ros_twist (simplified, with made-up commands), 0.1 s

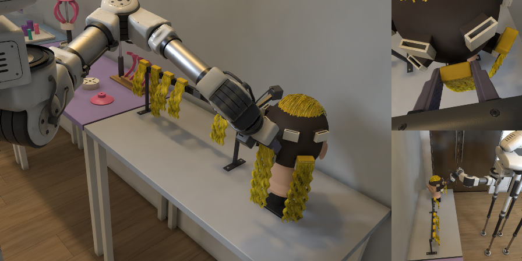R 743 -155 257, 70 5 -71, 7 -100 0, 39. Base. Camera 92 -644 739, 56 66 -50, 78 -62 6

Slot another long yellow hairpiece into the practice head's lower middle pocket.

twist: {linear: {x: 0.004, y: 0.003, z: -0.020}, angular: {x: 0.00, y: 0.00, z: 0.00}}
gripper: {position: 0.030}
cmd_vel: {linear: {x: 0.000, y: 0.000}, angular: {z: 0.00}}
